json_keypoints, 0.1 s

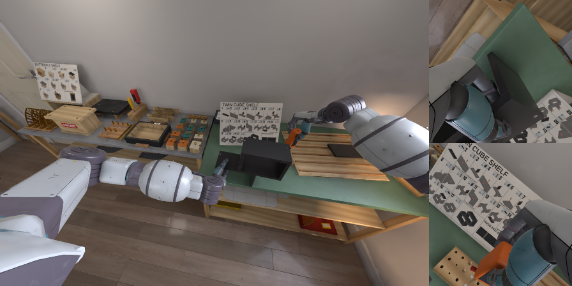R 753 -305 260, 1 2 -100, 94 34 2, 35, tips 22 28 153, 31 83 155, 6 84 154. L 605 34 121, 96 -27 0, 0 0 100, 10, tips 20 -37 155, 29 -67 153, 6 -67 154. Base. Camera 130 13 755, 70 12 -71, 17 -99 0
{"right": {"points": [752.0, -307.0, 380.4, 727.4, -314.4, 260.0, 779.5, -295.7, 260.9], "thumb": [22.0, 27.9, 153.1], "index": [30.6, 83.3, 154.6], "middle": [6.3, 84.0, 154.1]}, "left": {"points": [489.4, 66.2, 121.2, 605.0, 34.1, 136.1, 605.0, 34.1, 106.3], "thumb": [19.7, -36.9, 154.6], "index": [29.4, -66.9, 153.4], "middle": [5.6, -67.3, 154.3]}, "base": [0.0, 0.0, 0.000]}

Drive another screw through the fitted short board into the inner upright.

{"right": {"points": [751.6, -306.6, 381.3, 734.1, -311.4, 261.0, 772.1, -297.8, 261.7], "thumb": [27.1, 69.0, 139.0], "index": [29.4, 54.6, 144.4], "middle": [6.1, 70.3, 149.0]}, "left": {"points": [489.2, 66.4, 121.1, 604.8, 34.3, 131.1, 604.8, 34.3, 111.1], "thumb": [21.4, -55.9, 149.6], "index": [29.4, -57.7, 149.9], "middle": [6.1, -61.3, 151.4]}, "base": [0.0, -0.1, 0.000]}
